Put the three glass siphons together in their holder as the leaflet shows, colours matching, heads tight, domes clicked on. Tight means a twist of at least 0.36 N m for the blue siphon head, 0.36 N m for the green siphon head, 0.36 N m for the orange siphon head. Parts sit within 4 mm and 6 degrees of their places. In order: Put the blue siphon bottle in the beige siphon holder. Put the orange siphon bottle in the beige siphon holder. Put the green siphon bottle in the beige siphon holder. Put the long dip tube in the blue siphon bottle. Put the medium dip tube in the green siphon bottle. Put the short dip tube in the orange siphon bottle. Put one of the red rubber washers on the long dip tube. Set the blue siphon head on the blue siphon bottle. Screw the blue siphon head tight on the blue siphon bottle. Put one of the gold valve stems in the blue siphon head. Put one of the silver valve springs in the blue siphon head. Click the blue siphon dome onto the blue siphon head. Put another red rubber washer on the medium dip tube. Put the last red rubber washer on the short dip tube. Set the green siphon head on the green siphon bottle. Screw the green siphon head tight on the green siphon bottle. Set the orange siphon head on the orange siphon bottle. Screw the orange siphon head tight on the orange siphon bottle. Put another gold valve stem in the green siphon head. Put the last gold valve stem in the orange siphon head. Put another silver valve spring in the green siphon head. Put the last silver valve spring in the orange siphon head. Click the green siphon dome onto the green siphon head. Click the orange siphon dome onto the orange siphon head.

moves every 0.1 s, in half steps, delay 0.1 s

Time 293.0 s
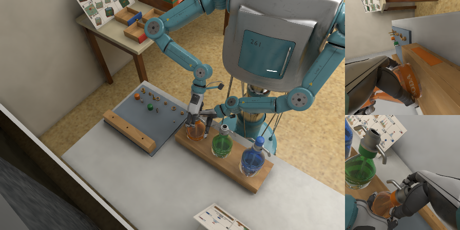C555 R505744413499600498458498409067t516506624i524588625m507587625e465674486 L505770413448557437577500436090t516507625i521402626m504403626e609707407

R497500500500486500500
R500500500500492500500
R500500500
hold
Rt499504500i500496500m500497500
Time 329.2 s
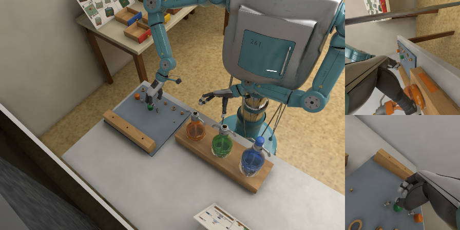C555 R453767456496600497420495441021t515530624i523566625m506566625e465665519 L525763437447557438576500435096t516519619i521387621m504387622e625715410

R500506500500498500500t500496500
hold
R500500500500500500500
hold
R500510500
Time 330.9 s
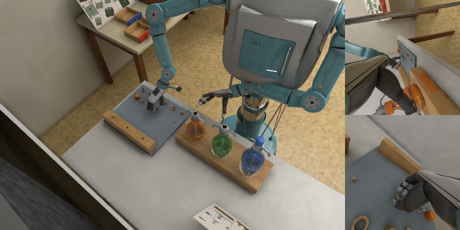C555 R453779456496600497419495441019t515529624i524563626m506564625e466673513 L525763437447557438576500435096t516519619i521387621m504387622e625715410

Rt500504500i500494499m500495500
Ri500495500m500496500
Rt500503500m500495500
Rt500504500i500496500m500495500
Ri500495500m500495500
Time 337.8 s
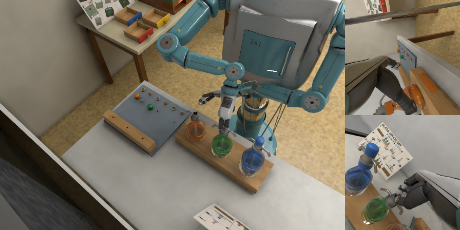C555 R534722389498600495459495409006t515535624i524555625m507556625e481672451 L525763437447557438576500435096t516519619i521387621m504387622e625715410

Rt501505499i499497499m499497499
Rt499500500i500499500m500499500
Rt500499500i500501500m500501500
Rt500499500i500502500m501502500
Rt500498500i500503500m500503500
Rt500498500i500503500m500503500
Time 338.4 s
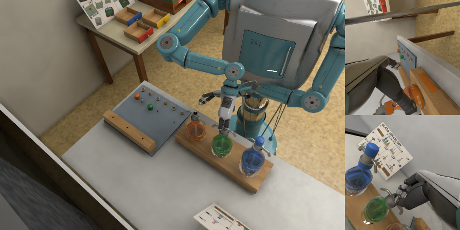C555 R534722389498600495459495409010t515533624i524557626m507558625e481672451 L525763437447557438576500435096t516519619i521387621m504387622e625715410

Rt500494500i500508500m500507500
Rt500496500m500506500
hold
hold
hold
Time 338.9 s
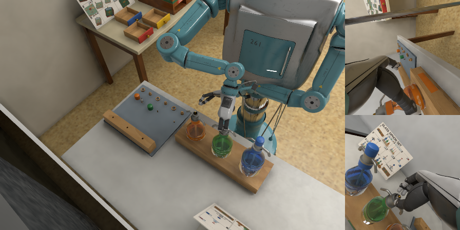C555 R534722389498600495459495409022t515528624i524565626m507565625e481672451 L525763437447557438576500435096t516519619i521387621m504387622e625715410

hold
R500484500
R497470500t500498500i500502500m500502500
R484470508
R469480519500502500500
R443490535500506500500
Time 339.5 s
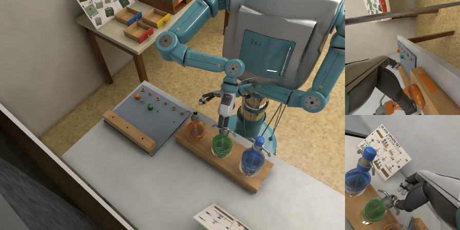C555 R532717390498600495459494409025t515527624i524567626m507567625e478669453 L525763437447557438576500435096t516519619i521387621m504387622e625715410

R420498549500508500500e447484573
R411508559500510500500e443482589
R408512562500510500500
R407518564500512500500
R409520565502514501500
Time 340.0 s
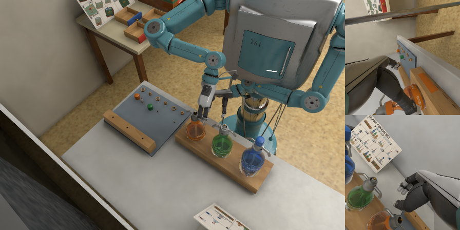C555 R508719405497600495451494413026t515526624i524567626m507567625e465666477 L525763437447557438576500435096t516519619i521387621m504387622e625715410

R410522566502516501500
R412526567501516498500e484476604
R412528567500516500500
R414530568500516500500
R415532570500516500500
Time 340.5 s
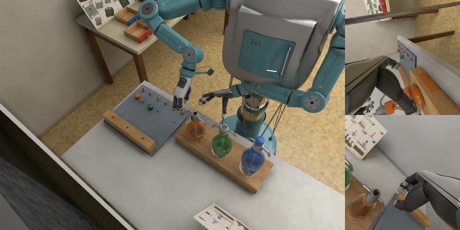C555 R487725421497600495440494420026t515526624i524567626m507567625e461661504 L525763437447557438576500435096t516519619i521387621m504387622e625715410

R415534570500518500500
R417536571502518501500
R420538570502518501500
R421540571500518500500
R421540571500518500500
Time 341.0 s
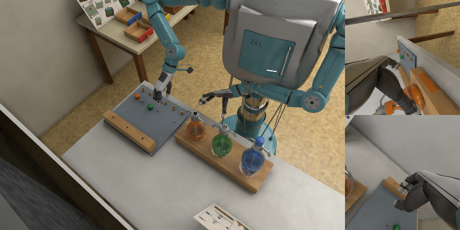C555 R465734439496600496428495430026t515526624i524567626m507567625e464655523 L525763437447557438576500435096t516519619i521387621m504387622e625715410

R423542573500518500500
R424546571500516500500
R427550571500516500500
R430552570500516500500
R433556572500514500500
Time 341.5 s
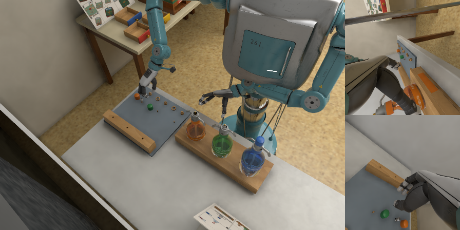C555 R445746458496600497419495442026t515526624i524567626m507567625e466652529 L525763437447557438576500435096t516519619i521387621m504387622e625715410

R435562569500512500500
R444568561502512501500
R455570549500510503500
R473560530499506502500
R489544515
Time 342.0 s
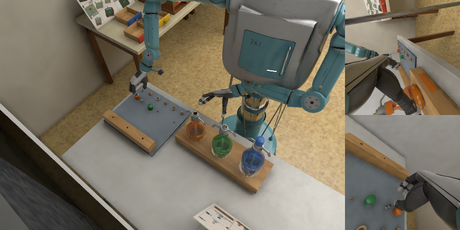C555 R429765474496600497413495451026t515526624i524567626m507567625e466658526 L525763437447558438576500435096t516519619i521387621m504387622e625715410

R498524503
hold
hold
hold
R499516502500502500500e497506488
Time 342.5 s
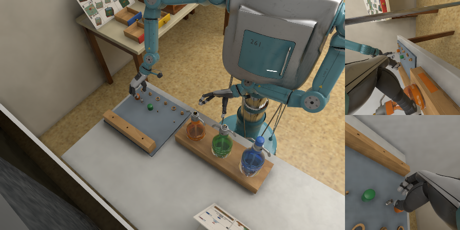C555 R429768474495600497413495451026t515526624i524567626m507567625e466660524 L525763437447557438576500435096t516519619i521387621m504387622e625715410

R500532503e495520476
R500542500
R500544503503502500500
R502536501
R500524500
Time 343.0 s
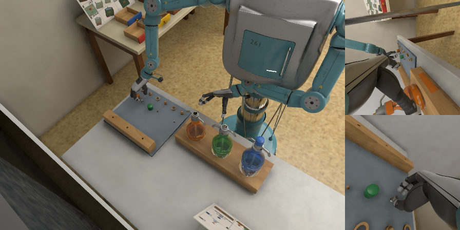C555 R429777475496600498412495452026t515526624i524567626m507567625e465667519 L525763437447557438576500435096t516519619i521387621m504387622e625715410

R500512500
hold
hold
Rt500503500i500496500m500497500
Rt500505500i500494500m500495500
Rt500505500i499494500m500495500
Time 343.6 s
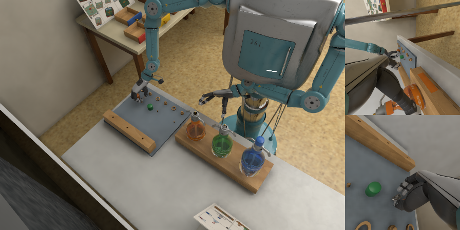C555 R429779475496600498412495452019t515529624i524563626m507564625e465668518 L525763437447557438576500435096t516519619i521387621m504387622e625715410

Rt500505500i499494500m500494500
Rt500504500i500494500m500494500
Rt500504500i500494500m500494500
Rt500504500i500494500m500494500
Rt500499500m500494500
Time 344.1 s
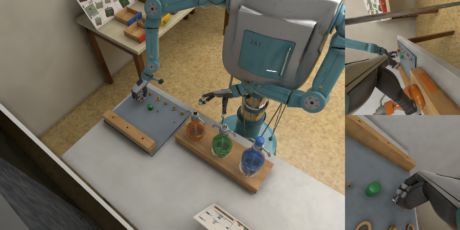C555 R429779475496600498412495452008t515533625i524556626m507556626e465668518 L525763437447557438576500435096t516519619i521387621m504387622e625715410

Rt500504499i499497499m499498499
Rt501509498i499496498m499498498
Rt501513496i499495497m499497497
hold
Rt501512497i499493498m500494498
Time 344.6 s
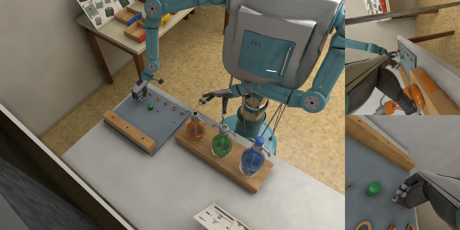C555 R429779475496600498412495452005t515535624i524555625m506556625e465668518 L525763437447557438576500435096t516519619i521387621m504387622e625715410

Rt501511497i498493498
hold
hold
R500482500
R501464498
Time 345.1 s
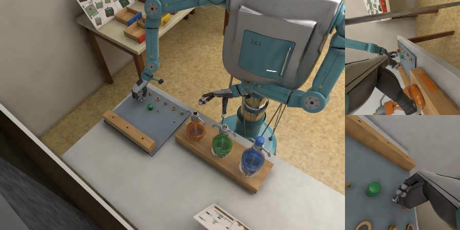C555 R429778475496600498412495452005t515535625i524555626m507555626e465667519 L525763437447557438576500435096t516519619i521387621m504387622e625715410

R507444490
R515434479500498500500
R529428459
R541430443500498500500
R551432433500496500500
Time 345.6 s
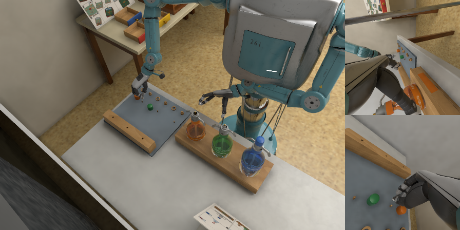C555 R435761467495600498413495452005t515535625i524555626m507555626e465657525 L525763437447557438576500435096t516519619i521387621m504387622e625715410

R555438431500496500500
R559442429500496500500
R563444430500496500500
R565446431500496500500
R564446432500496500500
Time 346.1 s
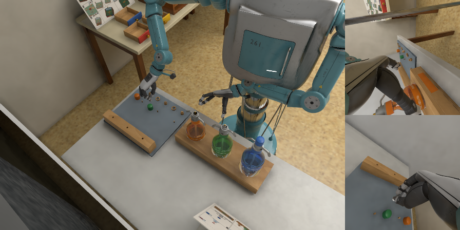C555 R451745449495600498415495448005t515535625i524555626m507555626e464656522 L525763437447557438576500435096t516519619i521387621m504387622e625715410

R566448432500496497500e488506459
R570450434500496497500
R571450436500496500500
R573452437500496500500
R575452438500496500500
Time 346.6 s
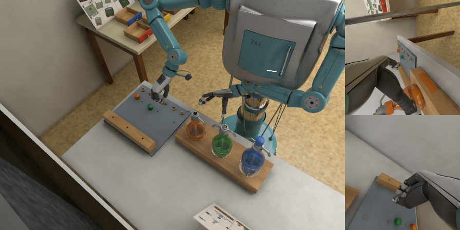C555 R469732432496600498416495445005t515535625i524555626m507555626e461660509 L525763437447557438576500435096t516519619i521387621m504387622e625715410

R578452440500496500500
R580452444500496500500e500508408
R581454445501496498500
R584456449501496498500
R584460455500496500500
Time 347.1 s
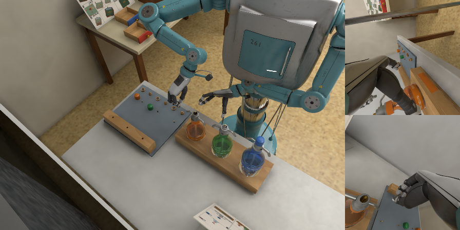C555 R493718417496600498419496442005t515535625i524555626m507555626e462663485 L525763437447557438576500435096t516519619i521387621m504387622e625715410

R573468464
R559480473
R537496487
R518508496e507502480
R506508499
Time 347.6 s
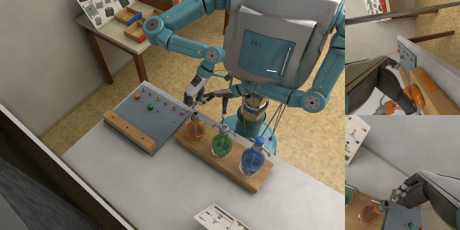C555 R504716412496600498419495442005t515535625i524555626m507555626e467665471 L525763437447557438576500435096t516519619i521387621m504387622e625715410

hold
hold
hold
R499512502
R500524503
R501528506
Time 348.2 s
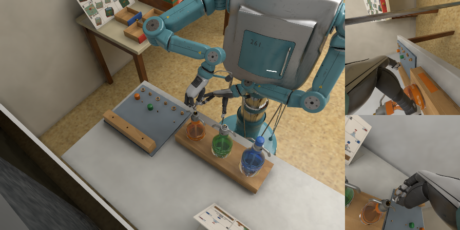C555 R504718412496600498419495442005t515535625i524555626m507555626e467666471 L525763437447557438576500435096t516519619i521387621m504387622e625715410

R502524504
R502520501500498500500
R500516500
R500510500
hold
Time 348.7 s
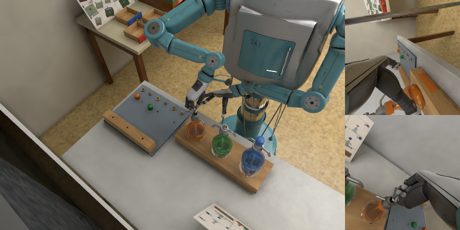C555 R504723413496600498420495441005t515535625i524555626m507555626e467669471 L525763437447557438576500435096t516519619i521387621m504387622e625715410

R500500500
hold
hold
R500510500
R500520500
R500524500
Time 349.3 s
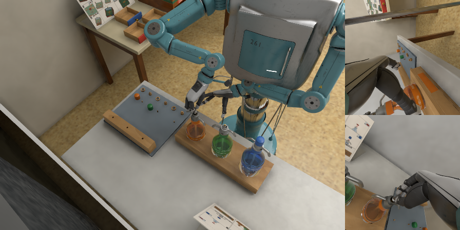C555 R504725413496600498420495441005t515535625i524555626m507555626e468670472 L525763437447557438576500435096t516519619i521387621m504387622e625715410

R500522500
R500520500
R500516500
R502510501
hold
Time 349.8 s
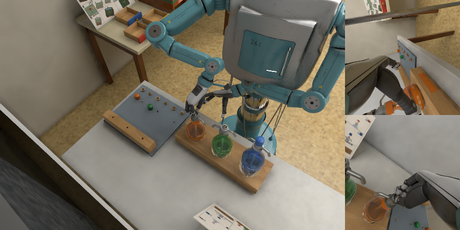C555 R504730413496600498420495441005t515535625i524555626m507555626e468672472 L525763437447557438576500435096t516519619i521387621m504387622e625715410

hold
hold
Rt501506498i499497499m500497498
Rt500499500i500499500m500499500
Ri500501500m500501500
Rt500499500i500502500m500502500
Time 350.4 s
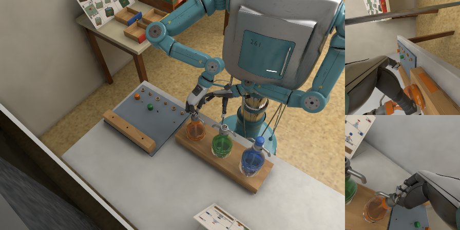C555 R504730413496600498420495441008t515533625i524556626m507556626e468672472 L525763437447557438576500435096t516519619i521387621m504387622e625715410

Rt500499500i500503500m500503500
Rt500498500i500503500m500503500
Rt500493499i500509499m500509499
Rt500495499
Rt500497500i500505500m500505500
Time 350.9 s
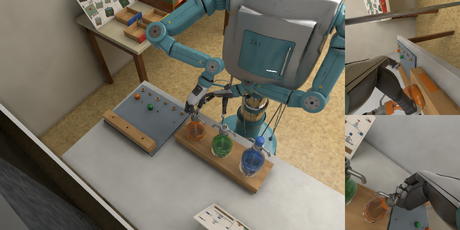C555 R504730413496600498420495441021t515528624i524564625m507564625e468672472 L525763437447557438576500435096t516519619i521387621m504387622e625715410

hold
hold
hold
R500486500
R497476500t500499500i500502500m500502500e495482496
R491480509t500493500i500508500m500507500
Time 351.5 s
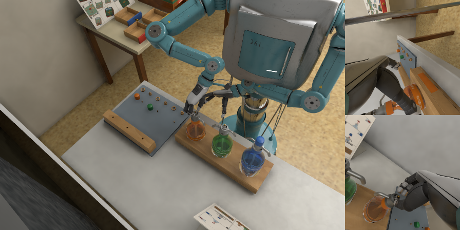C555 R504726413496600498420495441024t515527625i524566626m507567626e468670472 L525763437447557438576500435096t516519619i521387621m504387622e625715410

R482494519500502500500t500488500i500513500m500513500
R464510536
R448522549501502498500
R433530558501504498500
R427536563500504500500
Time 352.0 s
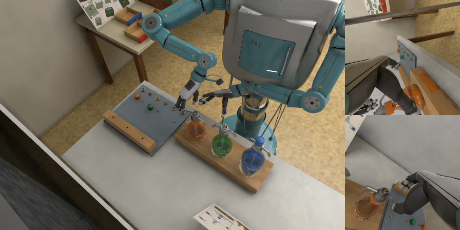C555 R493730423497600498418496442048t515516625i524578626m507579626e463668487 L525763437447557438576500435096t516519619i521387621m504387622e625715410

R425540567500504500500e490476596
R426540565500504500500e494472590
R425542562501506498500e500474582
R425544562501506498500
R424544561500506500500
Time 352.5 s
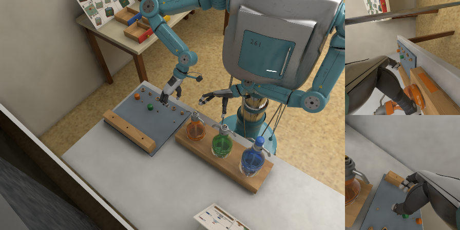C555 R472742441497600499416497446048t515516625i524578626m507579626e462662510 L525763437447557438576500435096t516519619i521387621m504387622e625715410

R425546562500506500500
R425548559
R426550558501504498500
R427552556501506498500
R429554554
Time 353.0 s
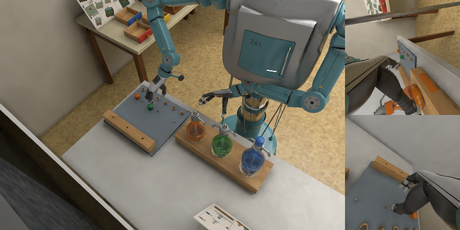C555 R454754454498600500413498450048t515516625i524578626m507579626e464658521 L525763437447557438576500435096t516519619i521387621m504387622e625715410

R435556549500504500500
R446558540
R465550524
R483536510
R496520502
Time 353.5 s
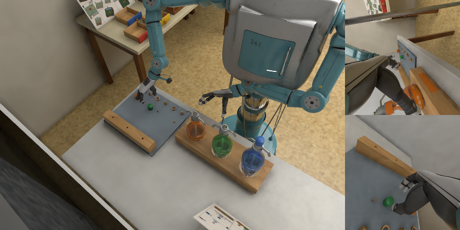C555 R442767463499600500413499451048t515516625i524578626m507579626e464662520 L525763437447557438576500435096t516519619i521387621m504387622e625715410

hold
R499500502500502500500
hold
hold
R501514498e497502488
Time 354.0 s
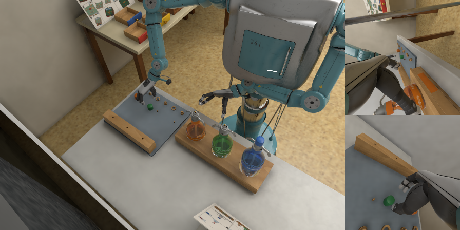C555 R442768463499600500412499452048t515516625i524578626m507579626e464663519 L525763437447557438576500435096t516519619i521387621m504387622e625715410

R501528498
R500538497
R498542499499500502500
R500542500
R500536500
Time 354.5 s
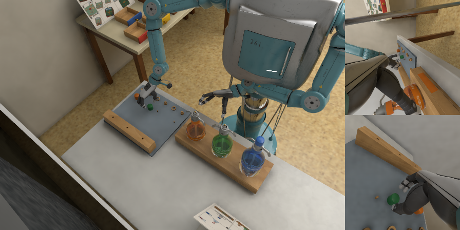C555 R442777463498600499412498452048t515516625i524578626m507579626e465669514 L525763437447557438576500435096t516519619i521387621m504387622e625715410

R500528500
R500518500
R500510500
hold
hold
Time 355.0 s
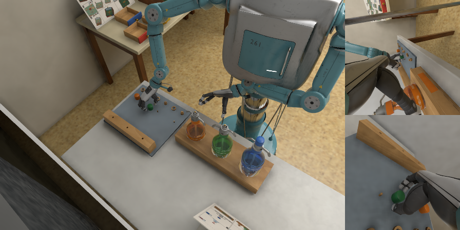C555 R442782463498600499412498452048t515516625i524578626m507579626e465672512 L525763437447557438576500435096t516519619i521387621m504387622e625715410

Rt501505500i500496500m500496500
Rt501507500i500494500m500494500
Ri500494500
Rt500505500i500493500m500494500
Rt500504500i500493500m500494500
Rt500504500i500493500m500494500
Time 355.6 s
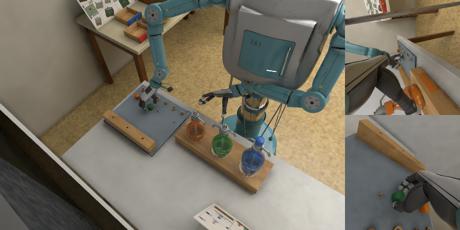C555 R442782463498600499412498452033t515523625i524570626m507571626e465672512 L525763437447557438576500435096t516519619i521387621m504387622e625715410

Rt500504500i499493500m500494500
Rt499500500i499498500m500494500
Rm500494499
Rt500508498i500494498m500498498
Rt501515497i499492498m499497498
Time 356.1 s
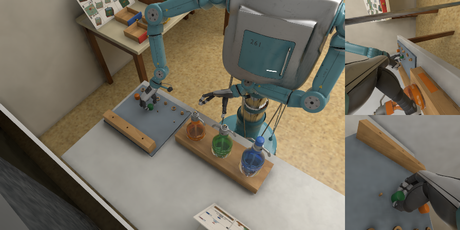C555 R442782463498600499412498452027t515523625i524565626m507564626e465672512 L525763437447557438576500435096t516519619i521387621m504387622e625715410

Rt501515496
Rt502514497m499496499
Ri499492498
Rt502512497m500495498
hold
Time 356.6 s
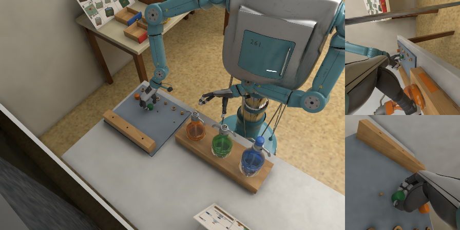C555 R442782463498600499412498452025t515526624i524565626m506565625e465672512 L525763437447557438576500435096t516519619i521387621m504387622e625715410

hold
R500482500
R501462498500498500500
R507436490500496500500
R516418482500494500500
